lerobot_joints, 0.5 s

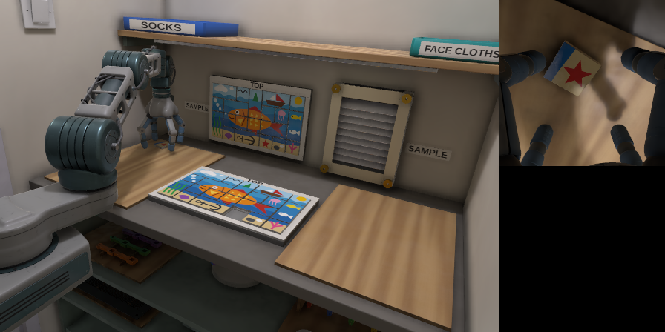R joints 10 -33 56 45 -1 79 138, 708 171 38, 0 0 -100, -43 -90 0, 109, tips 0 -63 158, 67 0 158, 0 65 158, -65 0 158. Torso joints 538. Base. Camera -266 -631 455, 84 40 -37, 45 -89 6
{"j1.pos": 10.3, "j2.pos": -32.6, "j3.pos": 55.6, "j4.pos": 45.2, "j5.pos": -0.6, "j6.pos": 79.2, "j7.pos": 138.3, "grip.pos": 68, "thumb_x.pos": 0.0, "thumb_y.pos": -62.8, "thumb_z.pos": 157.7, "index_x.pos": 67.0, "index_y.pos": 0.0, "index_z.pos": 158.0, "middle_x.pos": 0.0, "middle_y.pos": 65.0, "middle_z.pos": 157.7, "ring_x.pos": -64.8, "ring_y.pos": 0.0, "ring_z.pos": 157.8, "t1.pos": 537.8, "forward.pos": 0.0, "left.pos": 0.0, "turn_left.pos": 0.0}

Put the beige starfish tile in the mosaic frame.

{"j1.pos": 0.7, "j2.pos": -21.4, "j3.pos": 61.9, "j4.pos": 32.4, "j5.pos": -2.4, "j6.pos": 85.8, "j7.pos": 126.9, "grip.pos": 43, "thumb_x.pos": 0.0, "thumb_y.pos": -40.8, "thumb_z.pos": 157.8, "index_x.pos": 46.6, "index_y.pos": 0.0, "index_z.pos": 158.0, "middle_x.pos": 0.0, "middle_y.pos": 43.5, "middle_z.pos": 157.8, "ring_x.pos": -43.4, "ring_y.pos": 0.0, "ring_z.pos": 157.8, "t1.pos": 537.9, "forward.pos": 0.0, "left.pos": 0.0, "turn_left.pos": 0.0}
